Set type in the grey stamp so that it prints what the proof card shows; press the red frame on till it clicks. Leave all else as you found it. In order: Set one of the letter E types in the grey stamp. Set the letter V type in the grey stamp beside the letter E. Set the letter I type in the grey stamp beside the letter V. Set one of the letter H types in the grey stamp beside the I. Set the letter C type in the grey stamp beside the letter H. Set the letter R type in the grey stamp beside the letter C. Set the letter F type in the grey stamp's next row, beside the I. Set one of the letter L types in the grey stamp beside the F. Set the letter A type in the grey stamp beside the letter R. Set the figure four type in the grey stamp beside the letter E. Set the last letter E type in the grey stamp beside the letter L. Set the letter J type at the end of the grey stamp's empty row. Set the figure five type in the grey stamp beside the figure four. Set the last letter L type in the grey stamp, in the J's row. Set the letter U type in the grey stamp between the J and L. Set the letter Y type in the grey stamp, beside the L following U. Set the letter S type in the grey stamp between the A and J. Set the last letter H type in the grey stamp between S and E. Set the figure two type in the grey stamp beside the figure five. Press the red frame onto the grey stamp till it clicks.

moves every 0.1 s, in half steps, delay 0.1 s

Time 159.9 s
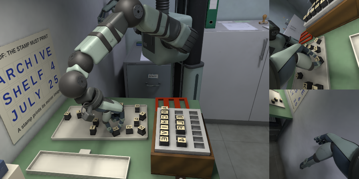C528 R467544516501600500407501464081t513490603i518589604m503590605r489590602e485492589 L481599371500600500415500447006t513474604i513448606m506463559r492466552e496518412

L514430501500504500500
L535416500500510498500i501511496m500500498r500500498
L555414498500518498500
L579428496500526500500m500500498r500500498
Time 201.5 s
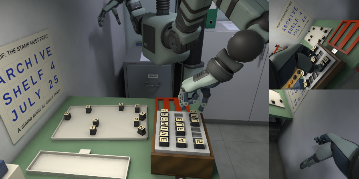C528 R468543516501600500407500464081t513490603i518589604m503590605r489590602e485492589 L536577364501600501596499472021t512484604i512438606m506464559r491466553e551495405

L461500533500566500500e499502494
L460498536500570500500e489504494
L460498536500570500500e481504495
L460498536500570500500e471504497
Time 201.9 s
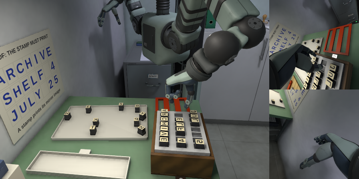C528 R468543515501600500407500464081t513490603i518589604m503590605r489590602e485492589 L528577370501600500572500431020t512484605i512438606m506464562r491466555e549496404

L459498534500570500500e465502500
L459498534500568500500e456502504
L460498536500568500500e451500509
L460500536500570500500e442498517
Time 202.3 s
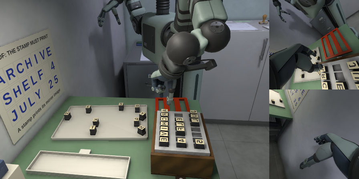C528 R467543515501600500407500464081t513490603i518589604m503590605r489590602e485492589 L519576377500600500528500404020t512484605i512438606m506464562r491466555e541496404

L460502536500570500500e435498524
L460510536500568500500e418502531
L460522536500566500500e406508541
L465538531500560500500e399518547
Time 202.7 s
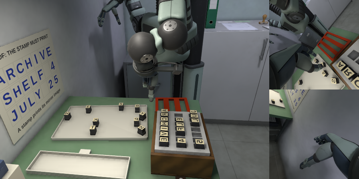C528 R468544516501600500407500464081t513490603i518589604m503590605r489590602e485492589 L510578384500600500477500403020t512484605i512438606m506464562r491466555e527496409

L472552525500550500500e403528546
L481556518500534502500
L490554510500520502500
L497540505
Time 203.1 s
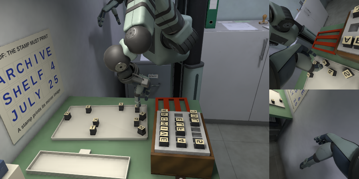C528 R467544516501600500407501464081t513490603i518589604m503590605r489590602e485492589 L504588389500600500443500418020t512484605i512438606m506464562r491466555e507501418

L500522502
L502508502
hold
hold
